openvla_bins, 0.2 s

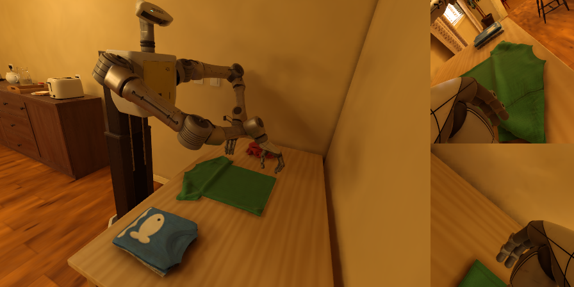R 274 120 991, -8 92 38, 93 21 -31, 48, tips 13 19 134, 25 83 135, 6 83 135, -11 84 131. L 83 40 1179, -8 92 39, 28 -36 89, 43, tips 14 -21 134, 25 -80 136, 6 -81 135, -11 -81 132. Base. Camera 1313, 8 -92 -39

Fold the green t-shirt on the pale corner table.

131 134 134 127 132 128 118 128 128 128 128 128 128 128 128 128 128 128 128 119 131 129 126 126 128 102 128 127 128 128 129 128 128 129 128 128 129 128 128 128 128
